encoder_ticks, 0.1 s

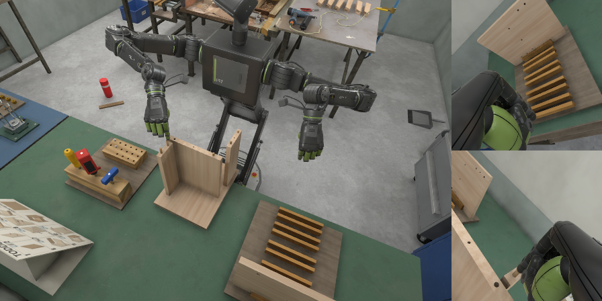R joints 112 43 -99 112 69 -44 54, 524 -47 1122, 24 25 -94, 81 49 33, 0, tips 21 43 81, 18 45 123, 6 44 74, -10 40 67, -22 39 60. L joints 109 92 -82 131 74 -92 49, 362 401 1090, -3 10 -99, -96 -26 0, 0, tips 21 -44 81, 18 -47 124, 6 -43 74, -9 -40 66, -22 -39 60. Torso joints 417. Base. Camera 990 355 1778, -60 -23 -77, -42 91 6
3325,2539,918,3318,2831,1546,2659,0,21,43,81,18,45,123,6,44,74,-10,40,67,-22,39,60,3285,3099,1113,3541,2893,1004,2601,0,21,-44,81,18,-47,124,6,-43,74,-9,-40,66,-22,-39,60,417,0,0,2048

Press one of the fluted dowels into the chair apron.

3347,2534,932,3302,2876,1531,2631,0,21,45,81,16,54,126,6,44,74,-10,40,66,-22,38,60,3285,3100,1113,3542,2893,1004,2602,0,21,-44,81,18,-48,125,7,-44,74,-9,-40,66,-22,-39,60,417,0,0,2048
